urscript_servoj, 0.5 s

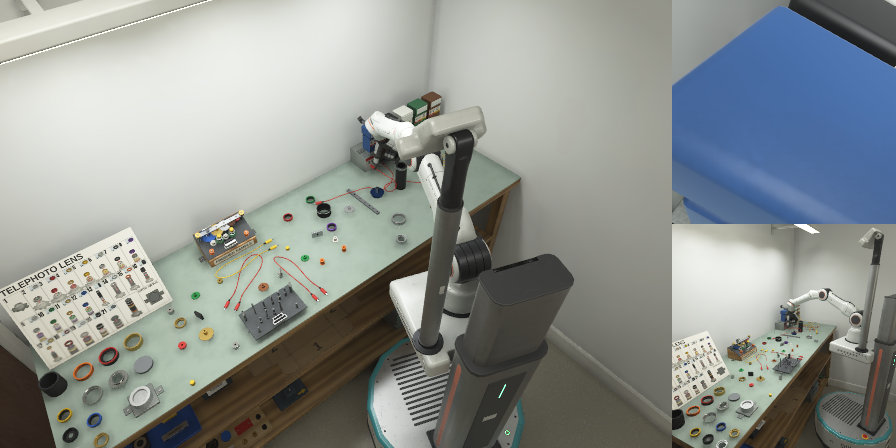R joints -1 59 56 -42 62 71, 857 -36 841, 7 27 -96, 34 -91 -23, 0, tips 23 55 154, 26 79 157, 9 64 89, -14 61 79, -32 59 72. Torso joints 513. Base. Camera -634 518 2110, 68 -15 -72, -28 -96 -7
servoj([-0.0147, 1.0250, 0.9708, -0.7295, 1.0740, 1.2426])
rq_move(255)
set_thumb([0.023, 0.055, 0.154])
set_index([0.026, 0.079, 0.157])
set_middle([0.009, 0.064, 0.089])
set_ring([-0.014, 0.061, 0.079])
set_little([-0.032, 0.059, 0.072])
set_torso([0.513])
set_base([0.000, 0.000, 0.0000])

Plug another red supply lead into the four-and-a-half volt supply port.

servoj([-0.0180, 1.0282, 0.9642, -0.7309, 1.0760, 1.2397])
set_thumb([0.029, 0.076, 0.142])
set_index([0.031, 0.057, 0.143])
set_middle([0.009, 0.064, 0.088])
set_little([-0.030, 0.059, 0.073])
set_base([0.000, 0.000, 0.0007])
